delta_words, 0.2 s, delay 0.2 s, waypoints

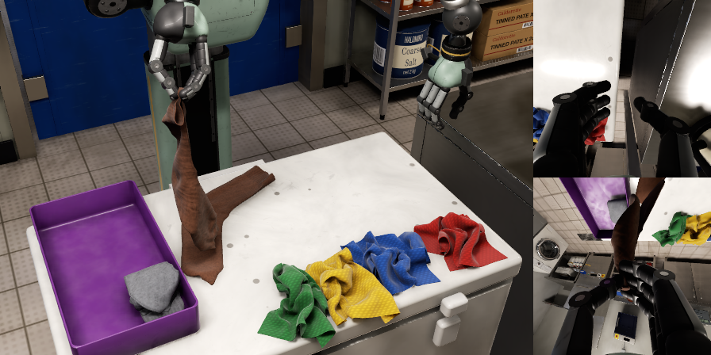R -150 557 979, -4 79 -61, 92 26 27, 0, tips 0 -6 143, 23 5 144, 0 12 147, -23 4 145. L 392 778 1260, 1 100 1, 90 -1 43, 34, tips 0 26 145, 23 -25 147, 0 -25 147, -23 -25 147. Base. Camera 1780, 0 60 80, 100 0 0

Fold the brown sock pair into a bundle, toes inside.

R left 9 up 11 near 54 tipnear 2 ccw 3 open 1t500505498i500501500m500493498r500501500 L right 0 tipaway 0 close 1t500500500i500500500m500500500r500500500 B499500500
